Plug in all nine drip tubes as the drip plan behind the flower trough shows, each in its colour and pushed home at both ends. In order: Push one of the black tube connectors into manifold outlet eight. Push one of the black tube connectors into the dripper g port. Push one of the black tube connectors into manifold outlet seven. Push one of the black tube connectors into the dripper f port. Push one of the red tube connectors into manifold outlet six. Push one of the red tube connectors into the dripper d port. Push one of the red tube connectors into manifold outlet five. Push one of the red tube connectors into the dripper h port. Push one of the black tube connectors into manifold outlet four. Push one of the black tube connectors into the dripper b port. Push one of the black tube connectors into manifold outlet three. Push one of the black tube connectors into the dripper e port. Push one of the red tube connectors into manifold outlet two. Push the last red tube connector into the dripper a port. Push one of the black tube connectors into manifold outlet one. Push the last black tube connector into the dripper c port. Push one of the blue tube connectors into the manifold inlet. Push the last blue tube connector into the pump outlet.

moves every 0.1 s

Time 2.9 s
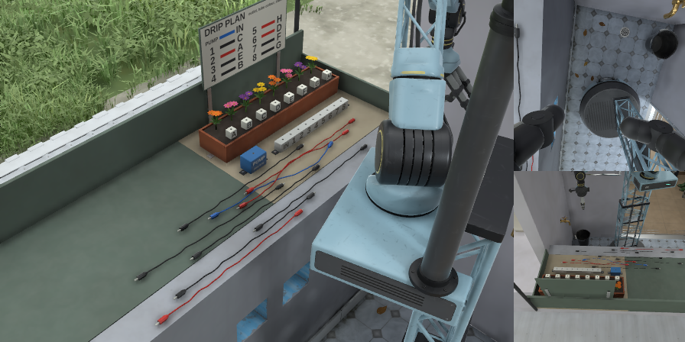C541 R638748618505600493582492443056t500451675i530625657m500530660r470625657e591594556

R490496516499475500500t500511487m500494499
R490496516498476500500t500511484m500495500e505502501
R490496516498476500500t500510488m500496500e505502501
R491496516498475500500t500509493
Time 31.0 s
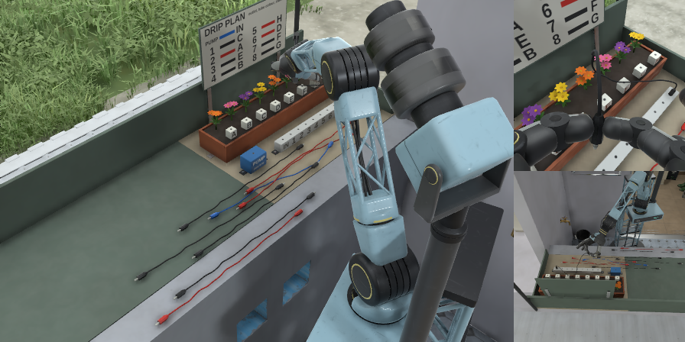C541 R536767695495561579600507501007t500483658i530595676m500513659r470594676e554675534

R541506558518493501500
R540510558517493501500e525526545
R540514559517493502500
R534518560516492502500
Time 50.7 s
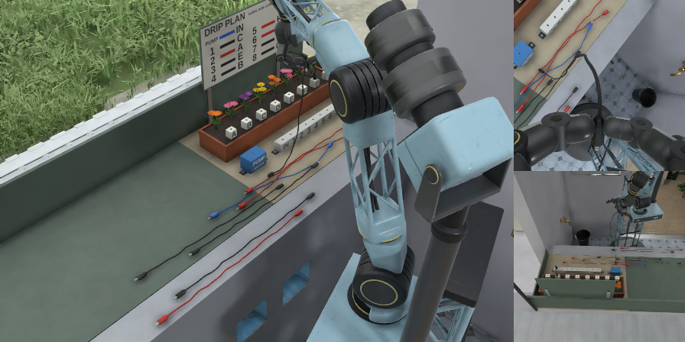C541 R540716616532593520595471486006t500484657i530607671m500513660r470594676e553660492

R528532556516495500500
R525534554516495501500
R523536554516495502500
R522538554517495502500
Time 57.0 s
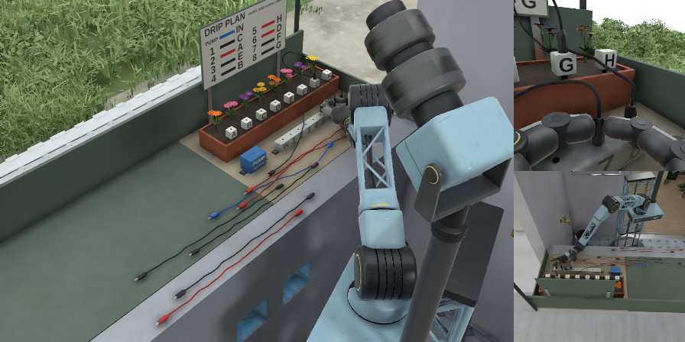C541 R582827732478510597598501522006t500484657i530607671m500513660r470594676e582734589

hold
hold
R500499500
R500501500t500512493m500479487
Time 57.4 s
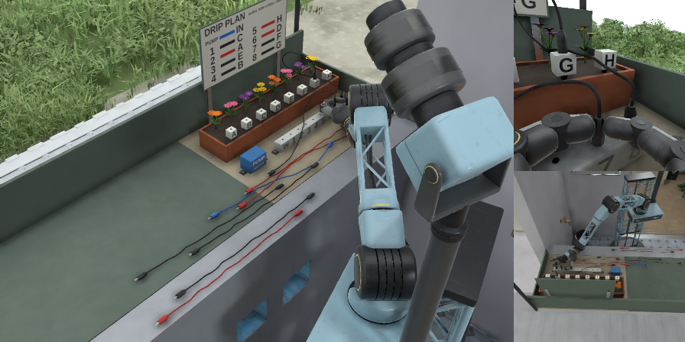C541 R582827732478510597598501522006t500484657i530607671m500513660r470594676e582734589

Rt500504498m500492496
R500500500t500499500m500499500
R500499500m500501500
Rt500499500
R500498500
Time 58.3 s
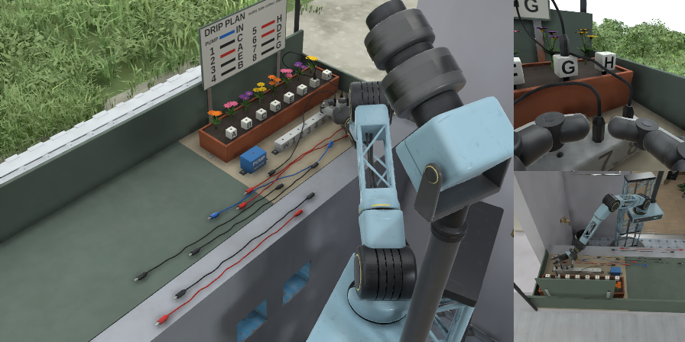C541 R583825728478510597598501522020t500477657i530612668m500520660r470602673e582730587

R508477466493503502500t500499500i500505496r500519487e496455477
R506470468488505503500t500501500i500507495r500514490e489446469
R505467471484507504500i500514488r500509494e489444464
R498469470481508504500i500512490r500505496
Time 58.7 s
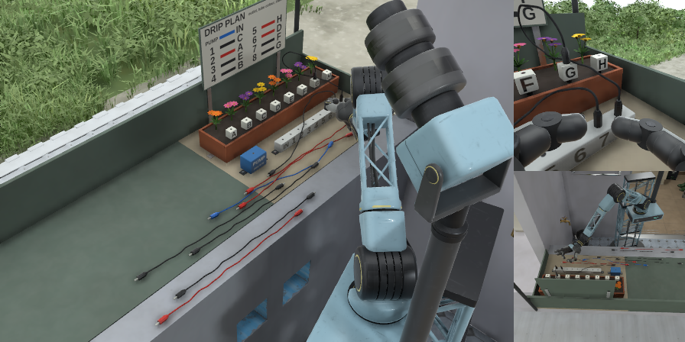C541 R586814714485524596599508514023t500476658i530616665m500522660r470623659e579709575

R491473466480509504500
R480479463479509505500i500505496r500502498
R471487461478509505500i500505496
R467493461477510505500i500503497
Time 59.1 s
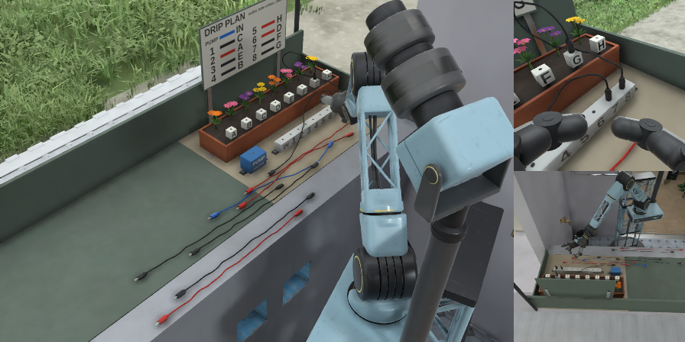C541 R579806699493549587598517498023t500476658i530623658m500522660r470622659e574690558

R463496462477510505500
R461499462477510505500
R461501463477510505500i500503497
R459503463477510505500e485491485
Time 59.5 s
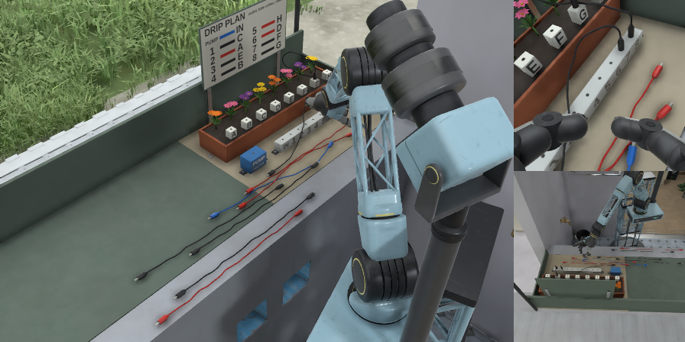C541 R564806683500573569595522477023t500476658i530622659m500522660r470623659e566681547

R458504463477509505500e488494490
R459506463477510505500e488498495
R456507463478510505500
R456510463478510505500
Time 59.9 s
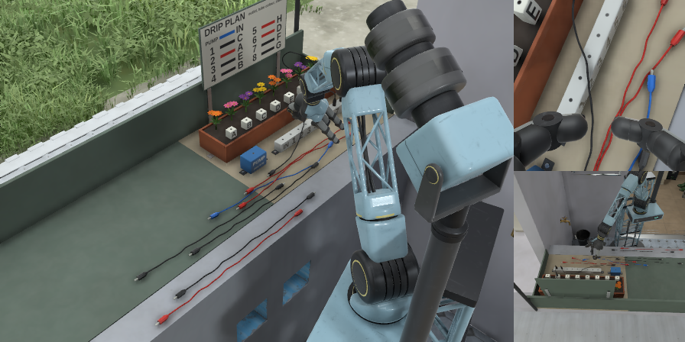C541 R547808667501590543589519458023t500476658i530622659m500522660r470623659e560679544

R456511462477509505500
R457515462477509506500
R457521463477509506500e492516518
R464528469478509505500e493522525
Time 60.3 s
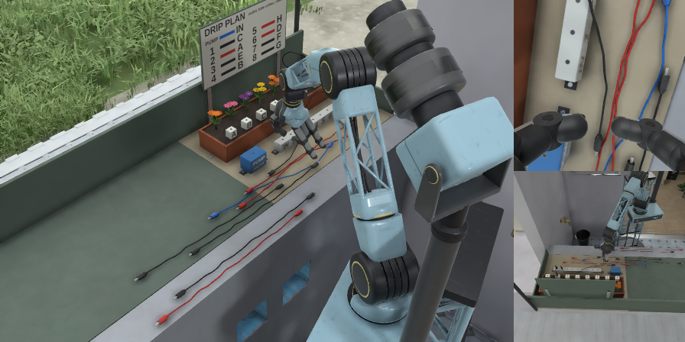C541 R529815651498599514580510441023t500476658i530622659m500522660r470623659e555683547

R477537480480508504500e495528532
R488538491485506504500
R495532497491504503500
R499520499495502502500
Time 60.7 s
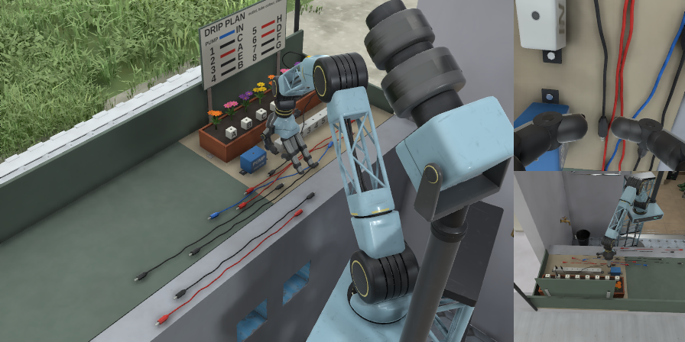C541 R522829645493600494574501433023t500476658i530622659m500522660r470623659e553693558

R500509499
hold
hold
hold
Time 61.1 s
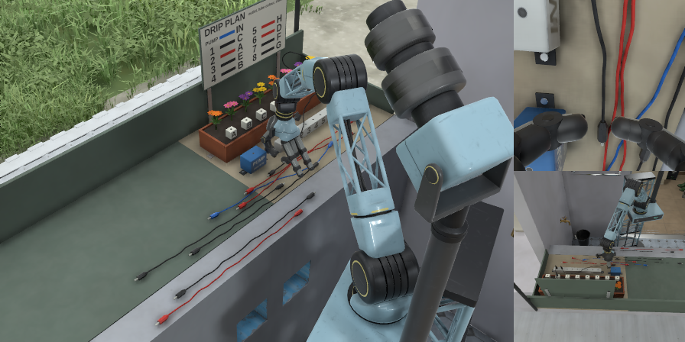C541 R522831645492599492574500432023t500476658i530622659m500522660r470623659e553695560

hold
hold
R500501500
hold
hold
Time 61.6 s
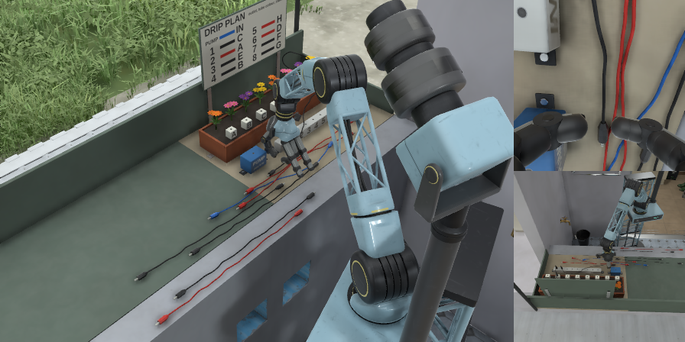C541 R522831645492599492574500432023t500476658i530622659m500522660r470623659e553695560

hold
R502510506500502499500
R503519512501504499500
R502521510
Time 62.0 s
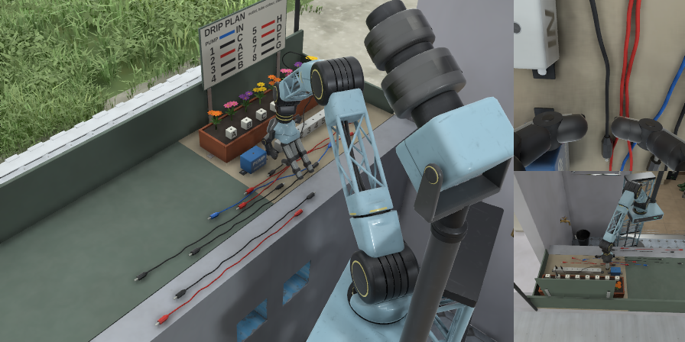C541 R523837648493599492571500430023t500476658i530622659m500522660r470623659e552698563

R501514504
R501509499
R500508500
R500506500
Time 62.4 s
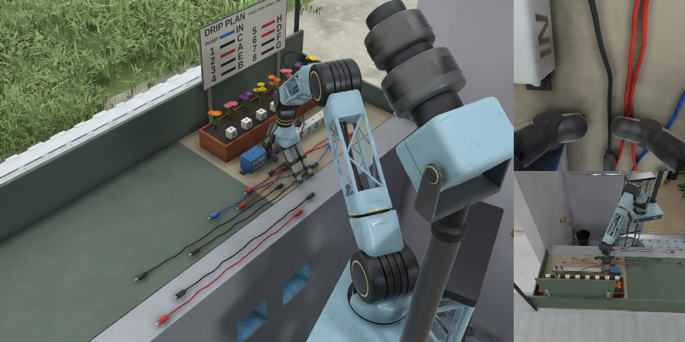C541 R523841649493599493571500430023t500476658i530622659m500522660r470623659e552701565

R500504500
Ri500502498
Rt500503500m500496500r500502498
Rt500505500m500495500
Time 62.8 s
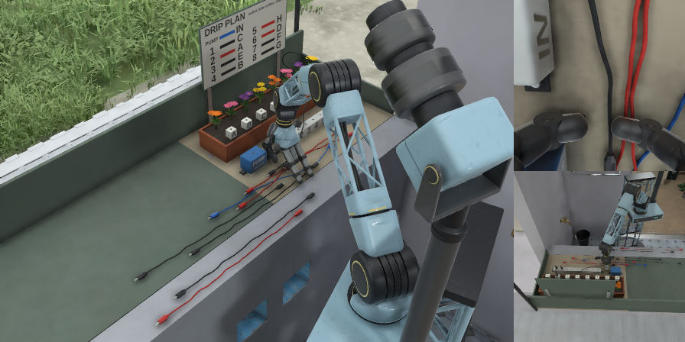C541 R523841649493600493571500430021t500477658i530622659m500521660r470623659e551701565

hold
Rt500504500m500495500
Rt500503500m500495500
Rt500503500
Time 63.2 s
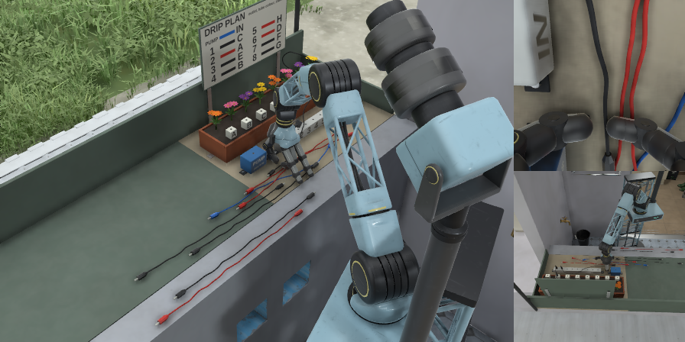C541 R523841649494600493571499430012t500481658i530622659m500517660r470622659e551701565

Rt500503500m500495500
Rt500504500m500495500
Rt500504500
Rt500504500m500495501
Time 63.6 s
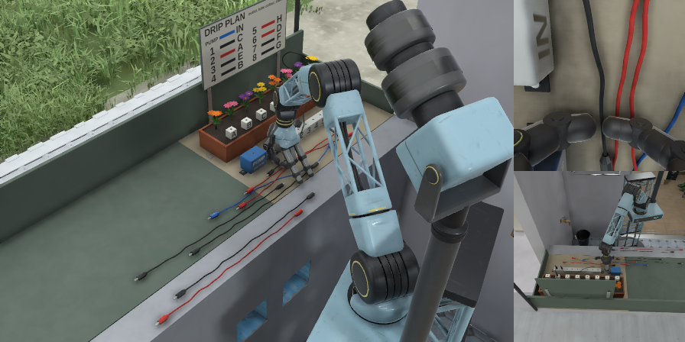C541 R523841649494600493571499430004t500485658i530622659m500513660r470622659e551701565

Rt500504500
Rt500504499m500495500
Rt500504500m500495500
Rt500504500m500494500
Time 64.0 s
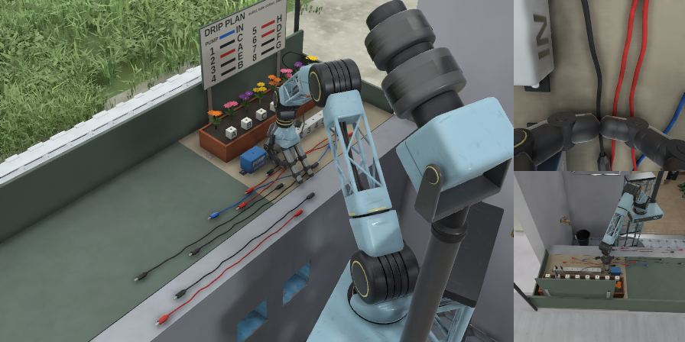C541 R523841649494600493571500430000t500489658i530622659m500509661r470622659e551701565

Rt500504500
Rt500505499m500500499
R499503500t500501498m500497498
Rt500503497i500501499m500493496r500501499
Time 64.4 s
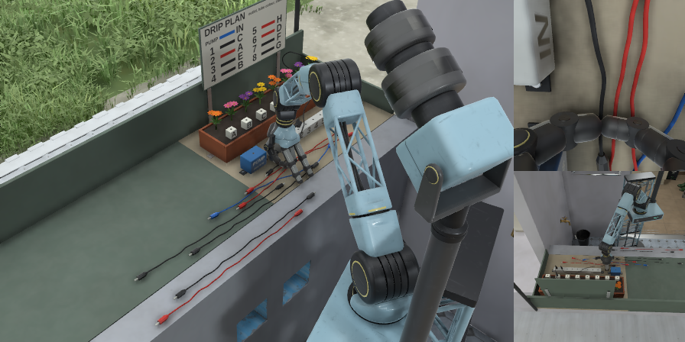C541 R523841649493600493571500430000t500490658i530622659m500510661r470622659e551701565

Rt500505496i500497502m500488494r500497502
Rt500507495i500493506m500486492r500493506
Ri500491507r500492506
Rt500508495i500490507m500486492r500494505
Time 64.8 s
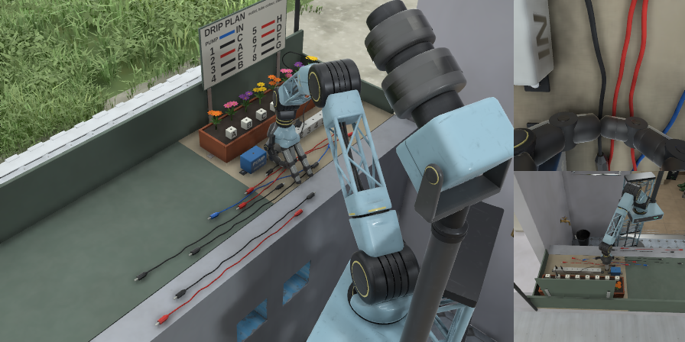C541 R523841649494600492571499430000t500490658i530620662m500509660r470614666e551701565

R499503500t500512493i500491507m500480488
R499504500500500502500t500513491i500492506m500478486r500494504
R499501500
R500497500i500490507
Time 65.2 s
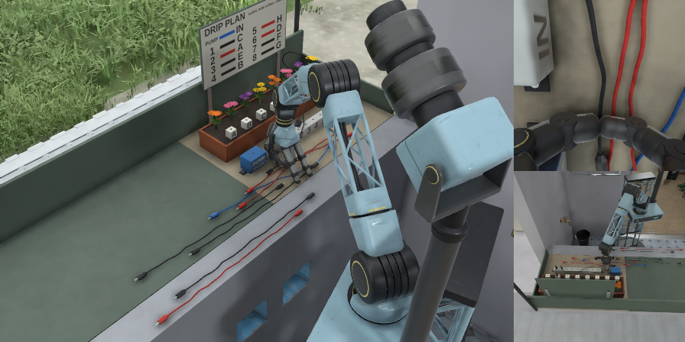C541 R523840649494599491571498430000t500490658i530616665m500508661r470610669e551702566

R501491498i500491506r500494504e510491495
R504485495r500495503
R505486495
hold
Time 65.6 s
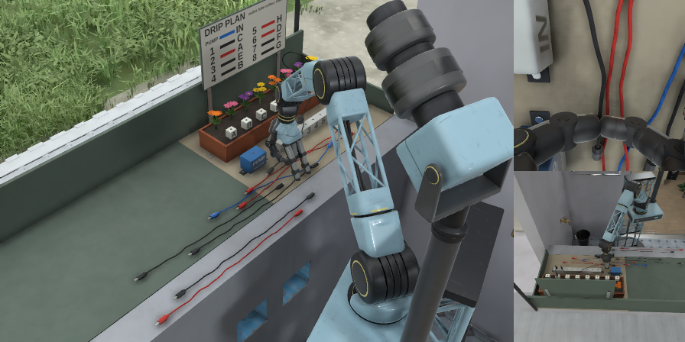C541 R524835647493599492571500430000t500490658i530602674m500508661r470604672e554698563

Rr500498501
Rr500497501
R500499500
Rr500497501
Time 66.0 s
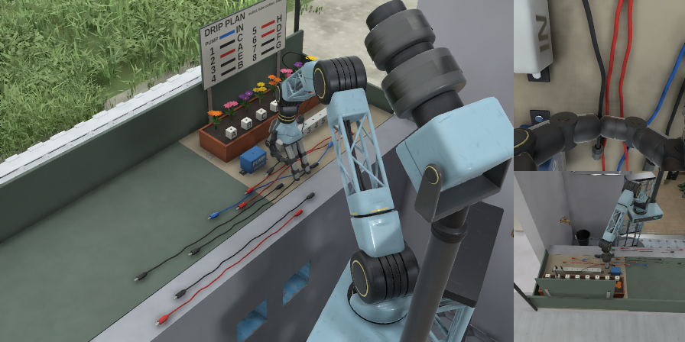C541 R524835647493599492571500430000t500490658i530602674m500508661r470601674e554698563

Rr500496502
R500499500r500495502
R500490499
R502480498r500497501
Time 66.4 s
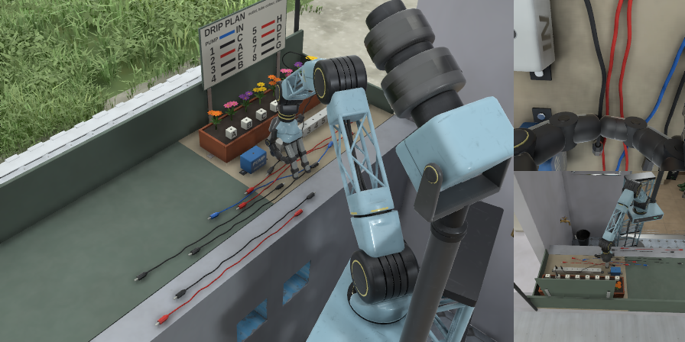C541 R524833647492599492571500430000t500490658i530602674m500508661r470596676e554697562

R510471491500495500500
R521469483500489500500
R534475473500485500500
R545486464500483500500e529472474
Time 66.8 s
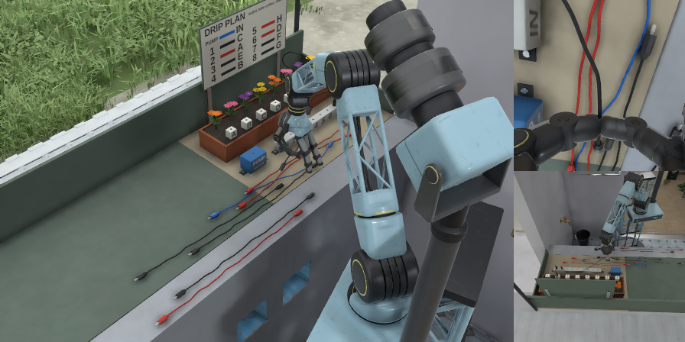C541 R535822638494599492582501442000t500490658i530602674m500508661r470595676e560687554

R548500461500481500500e530478478
R547512465499481500500e526486486
R532527484499486500500e516502506
R516537505499492499500e506517523
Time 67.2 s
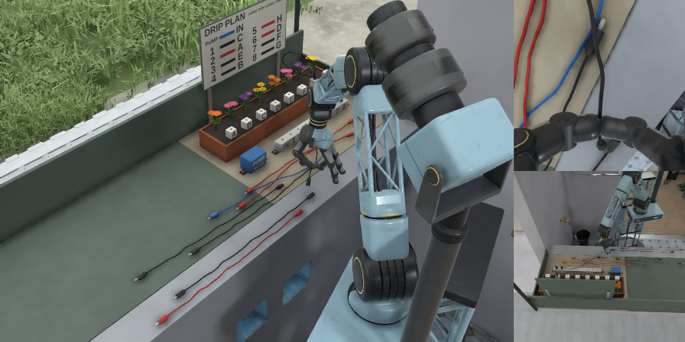C541 R551829628495599491593501463000t500490658i530602674m500508661r470595676e570682548

R507536515499496499500
R504525513i500503498
R503511507t500508494m500485490r500506497
R500504502t500496497i500513491m500500496r500517491
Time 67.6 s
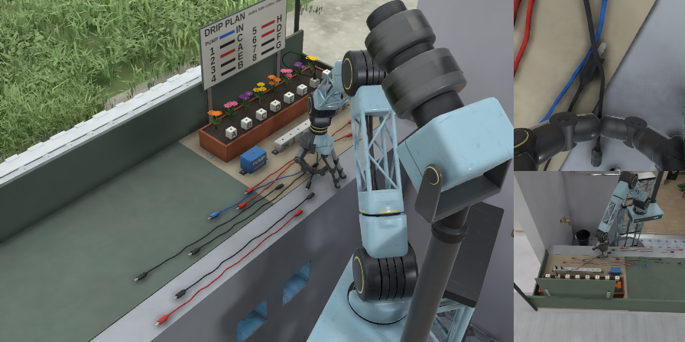C541 R553838632496599490594500465000t500490658i530602674m500508661r470597675e570689557

R498497495t500487500i500518488m500511499r500523487
R496489487t500486500i500526480m500514500r500520487
R492484476t500488501i500518485m500514502r500515489
R488485467t500494500i500509492m500507501r500509492
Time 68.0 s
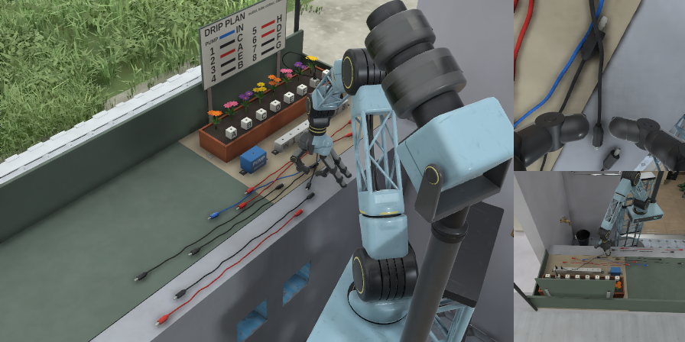C541 R550833625496599491594500465021t500477658i530623659m500521660r470621660e569685552

R488491470t500498500i500503497m500502500
R492496479i500504496
R496499490
R499500497
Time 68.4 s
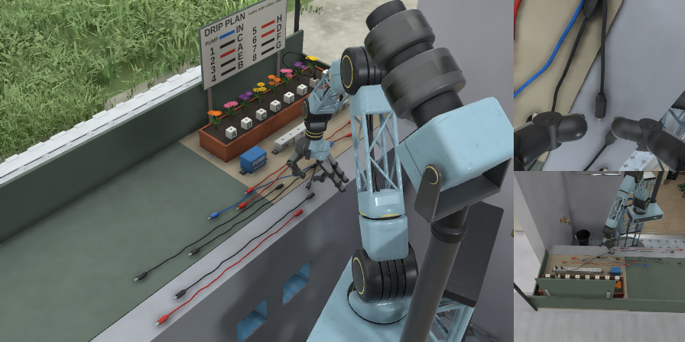C541 R547832618496599491594500465023t500476658i530622660m500522660r470624657e568680545

hold
hold
R502509503500501500500
R503518505500502500500e502510515
R502520504e502511515
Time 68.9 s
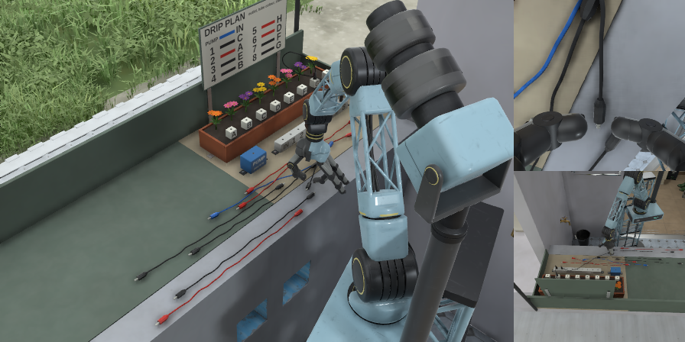C541 R548835619496599490593500463023t500476658i530622659m500522660r470625657e568682548

R501515502
R500510500500500500500
R499507500
R500506500
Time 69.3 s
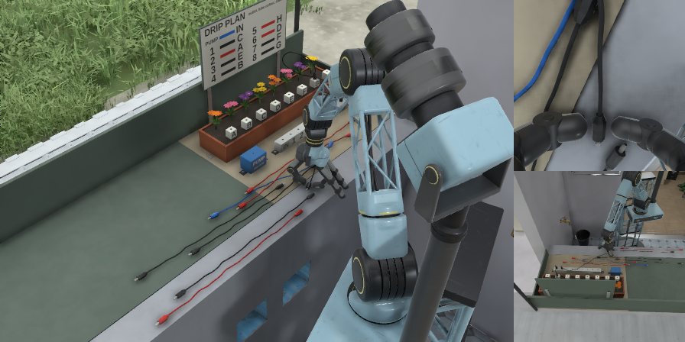C541 R548840619496599490593500463023t500476658i530622659m500522660r470625657e568685552

R500505499
hold
hold
R500502500t500501500i500503497m500499500
Rt500505500m500496500
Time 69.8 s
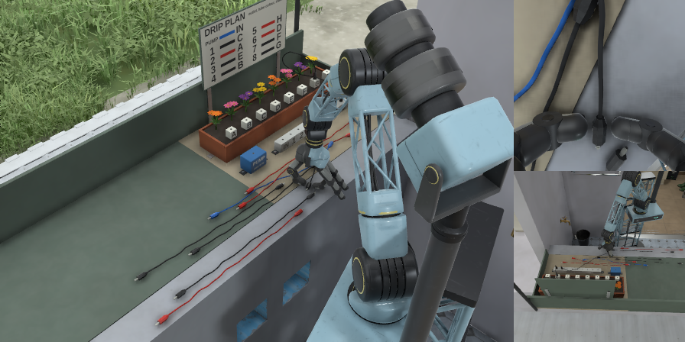C541 R548841619496599490593500463022t500476657i530622660m500522659r470625657e568685552

hold
Rm500496501
Rt500503501m500496501
Rm500496501
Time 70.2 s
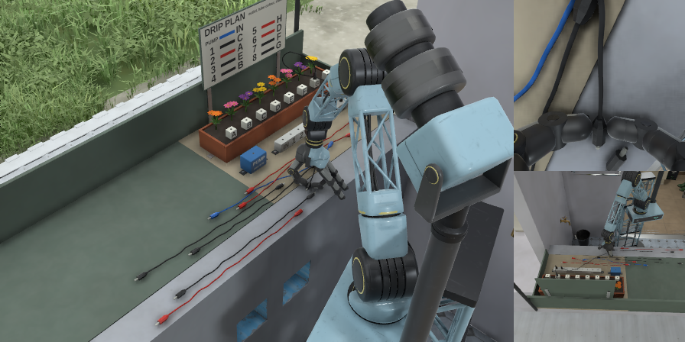C541 R548841619496599490593500463013t500481657i530621660m500517660r470625657e568685552

Rt500503501m500496501
Rt500501499i500503497m500496498r500499501
Rt500507495i500499500m500486492r500495504
Rt500513491i500496503m500477485r500493506
Rt500515491i500493505m500476484r500492506
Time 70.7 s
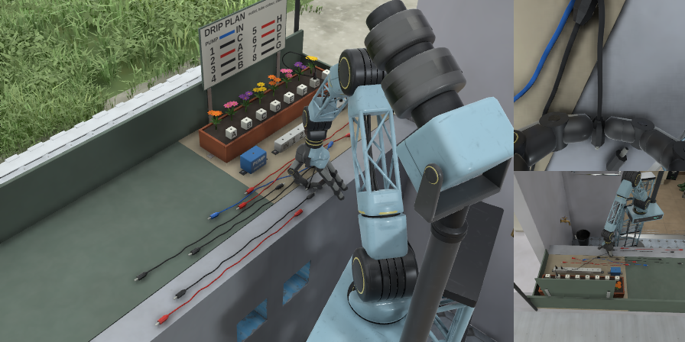C541 R548842619496599490593500463009t500482656i530619662m500514658r470621660e568685552

Rt500516491i500492506m500476485r500492506
Ri500492506r500492506
Ri500492506r500492505
Ri500492506r500492505
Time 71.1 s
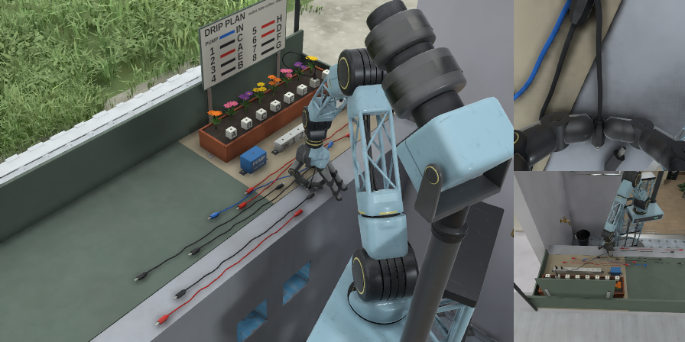C541 R549841619497599490593499463008t500483656i530616664m500514658r470612667e567685552

R498500501r500492505
R499491503r500492505
R499478506502499501500r500492504
R500462510507497501500r500492504
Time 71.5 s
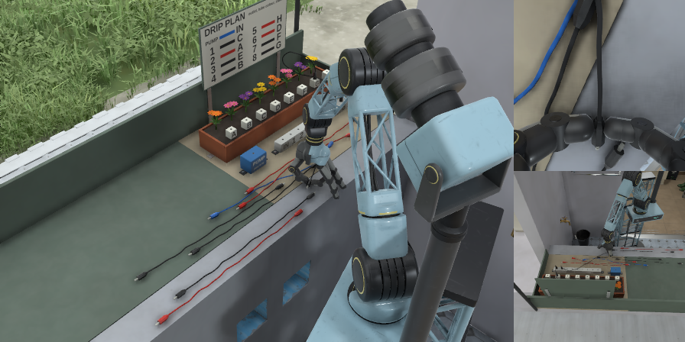C541 R548837620497600491593499463008t500483656i530609669m500514658r470602672e567683550

R501451512511496501500r500493504
R499443517515495501500e508472458
R493440522517494500500e506474458
R484441527517494499500e500479463
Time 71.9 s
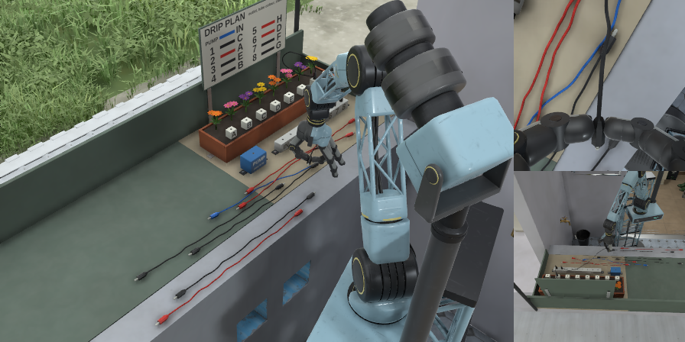C541 R547815628496599511595507470008t500483656i530606671m500514658r470596676e569672534

R477445530517494499500
R471450533517494500500
R469452535518494500500
R466455536518494500500
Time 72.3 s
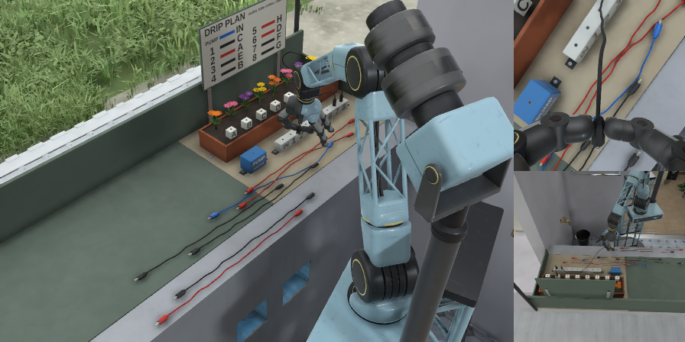C541 R537793642495594534597512481008t500483656i530606671m500514658r470595676e567667524

R465457538518494500500
R468459542518494500500
R474461546519494500500e490503503
R483466552519495500500e493506510
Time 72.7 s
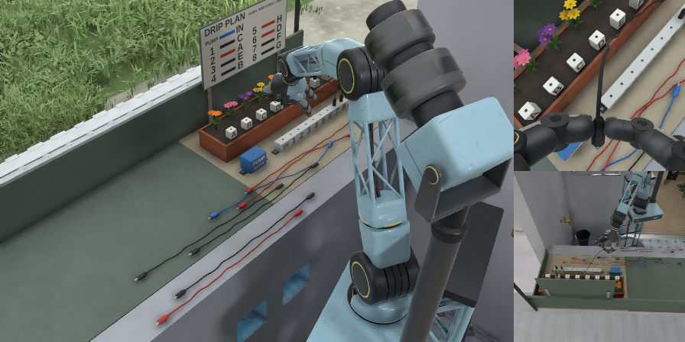C541 R524775660492583556599514493008t500483656i530606671m500514658r470595676e562668523

R494472557519495500500
R510483560519494500500
R523493561519494500500
R534503559519494500500
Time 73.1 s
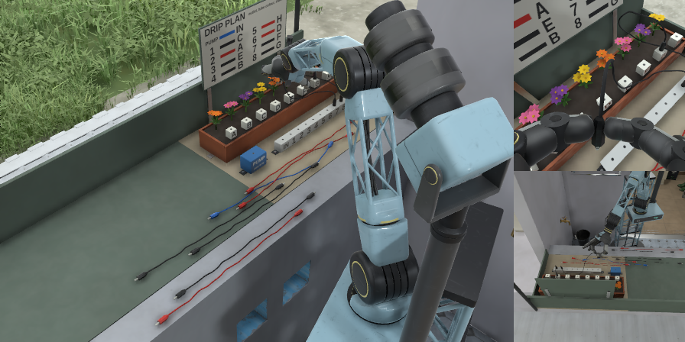C541 R526766685487566574599513505008t500483656i530606671m500514658r470595676e562672532

R538510557519494501500
R538514557519494501500
R535518558519494500500e515532547
R527522558518494500500
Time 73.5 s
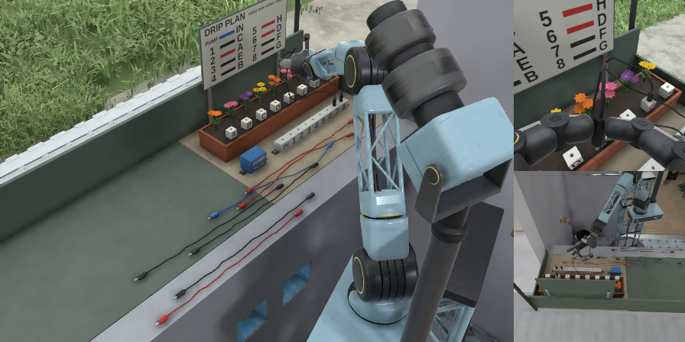C541 R541770710480545587598510517008t500483656i530606671m500514658r470595676e570683549

R519525556517495500500
R515529551517495501500
R510533545516495501500
R508538538515496501500
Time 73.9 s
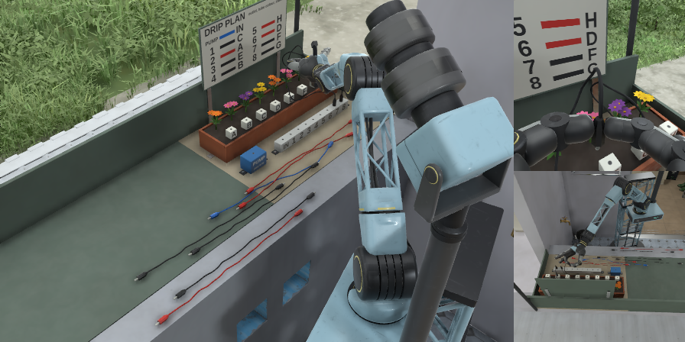C541 R547781731473525593596505527008t500483656i530606671m500514658r470595676e574702569

R506544526514496500500e495551537
R504548514512497500500e495547530
R502540505e497534520
R502529501503500501500
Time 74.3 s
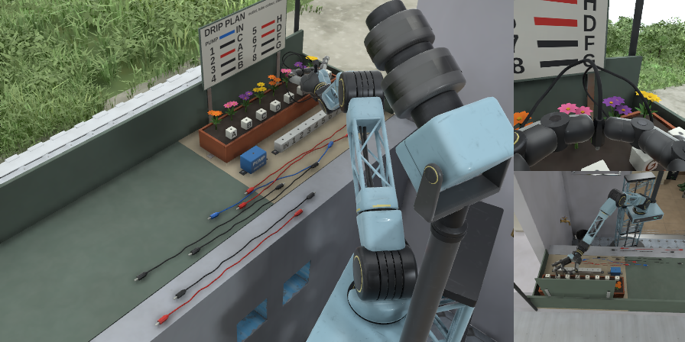C541 R548798739469512594595500531008t500483656i530606671m500514658r470595676e573720581

R500513499
hold
hold
hold
hold
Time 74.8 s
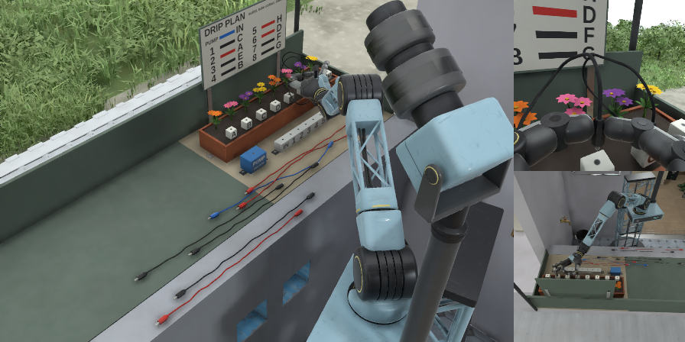C541 R548801739469510594595500531008t500483656i530606671m500514658r470595676e573722583

R501505499500500499500
R501508497
R501509498
R500507499
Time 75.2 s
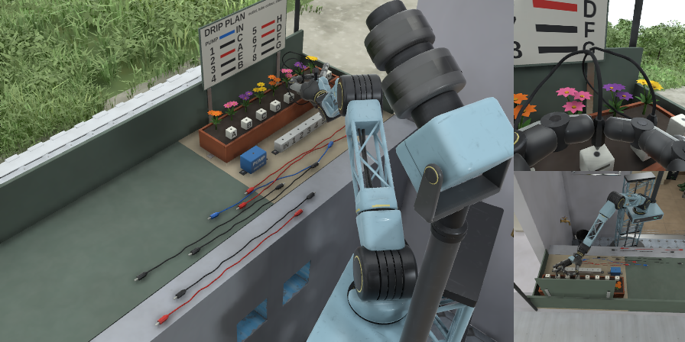C541 R549804738469511594595500531008t500483656i530606671m500514658r470595676e573723583

R500507500t500516491i500501499m500475484r500499500
R500506500
R500505500
R500504500
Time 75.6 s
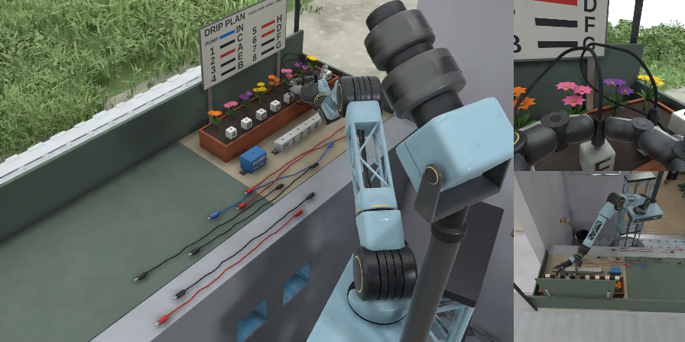C541 R549806738469510594595499531008t500483657i530603673m500514658r470594676e573725584

hold
R500503500
hold
hold
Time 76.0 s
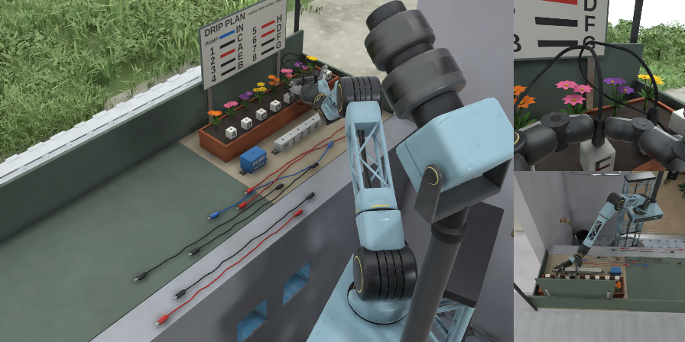C541 R549806738469510594595499531008t500483657i530602674m500514658r470594676e573725584

hold
R500505500
R500508500
R500510500
R500511500
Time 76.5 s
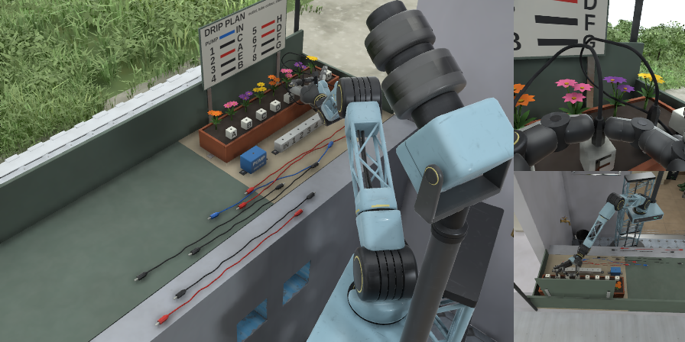C541 R549807738469510595595499531007t500483657i530602674m500514658r470594676e573726585

R501512500
R501513500
R500513500
R500513500
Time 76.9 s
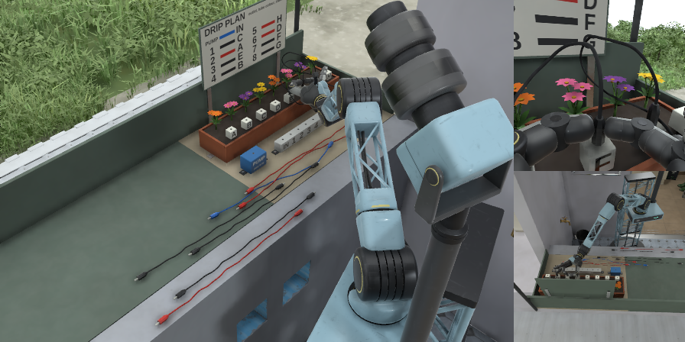C541 R549807738469510595595499531007t500483657i530602674m500514658r470594676e573726585

hold
hold
R500513501
R500512502
R499512503
